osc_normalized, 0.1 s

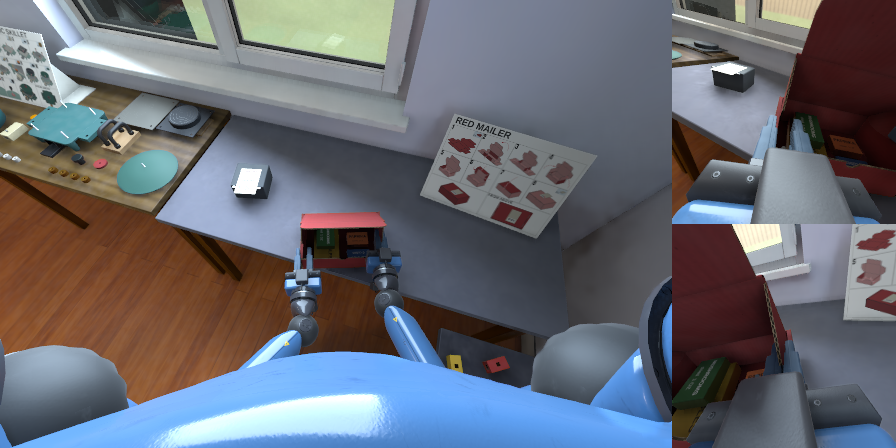R 506 -153 104, 99 -2 -14, -3 -100 -2, 6. L 448 77 112, 99 2 -14, 2 -100 2, 22. Base. Head -2 59. Camera 97 -3 867, 51 -2 -86, -4 -100 0

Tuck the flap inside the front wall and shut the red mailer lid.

[0.000, 0.000, 0.000, 0.000, 0.000, 0.000, 0.97, -0.011, 0.099, 0.008, 0.027, 0.003, -0.003, -0.32, 0.000, 0.000, 0.000, 0.000, 0.000]
